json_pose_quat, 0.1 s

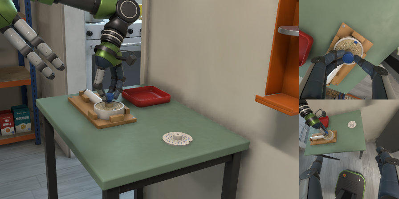R 404 -55 1105, 57 29 -77, 31 -94 -13, 126, tips 0 -75 146, 12 74 147, -12 74 147. L 571 216 923, 0 1 -100, -72 -70 -1, 18, tips 0 17 144, 12 -18 146, -12 -18 146. Base. Camera 440 -747 1256, 24 91 -33, 97 -24 3
{"right": {"position": [0.404, -0.055, 1.105], "rotation": [0.112, -0.931, -0.127, -0.323], "gripper": 0.126, "thumb": [0.000, -0.075, 0.146], "index": [0.012, 0.074, 0.147], "middle": [-0.012, 0.074, 0.147]}, "left": {"position": [0.571, 0.216, 0.923], "rotation": [0.007, -0.921, 0.390, 0.003], "gripper": 0.018, "thumb": [0.000, 0.017, 0.144], "index": [0.012, -0.018, 0.146], "middle": [-0.012, -0.018, 0.146]}, "base": [0.000, 0.000, 0.000]}

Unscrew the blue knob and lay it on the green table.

{"right": {"rotation": [0.111, -0.931, -0.127, -0.324]}, "left": {"position": [0.572, 0.215, 0.923], "rotation": [0.003, -0.996, 0.086, -0.001], "gripper": 0.003, "thumb": [0.000, 0.005, 0.139], "index": [0.012, -0.007, 0.142], "middle": [-0.012, -0.008, 0.143]}}
